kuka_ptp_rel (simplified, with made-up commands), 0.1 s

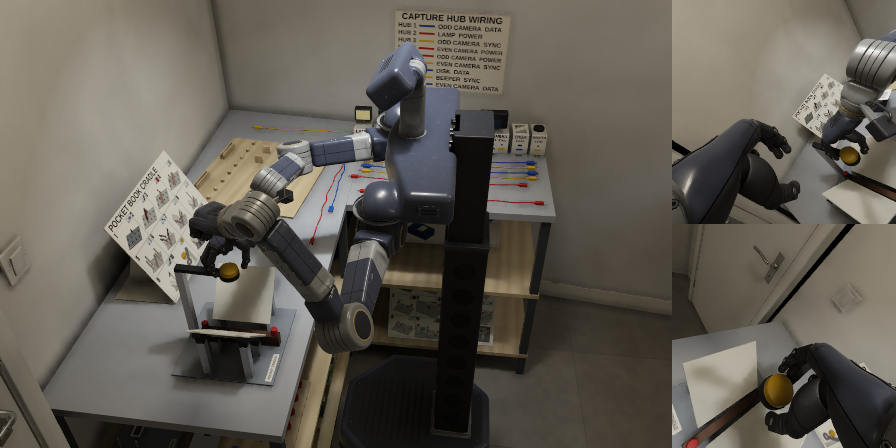R joints -26 90 -69 64 46 -86 54, 449 265 268, 6 2 -100, 86 50 6, 57, tips 15 11 124, 24 82 125, 7 85 125, -10 41 63, -22 40 56. L joints 81 89 -28 82 110 -100 -20, 402 400 461, 28 -19 -94, -77 54 -34, 39, tips 15 -20 125, 24 -73 126, 7 -73 125, -10 -41 66, -21 -39 60. Torso joints 556. Base. Camera -67 1369 1260, 17 -78 -60, -98 -18 -5

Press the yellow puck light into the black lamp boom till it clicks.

R: PTP_REL {A1 0.02, A2 1.09, A3 0.85, A4 -0.28, A5 0.75, A6 -1.21, A7 -0.83}
R: GRIP(59.0)
R: SET_thumb({thumb_x 0.0, thumb_y -1.0, thumb_z 0.0})
L: GRIP(38.2)
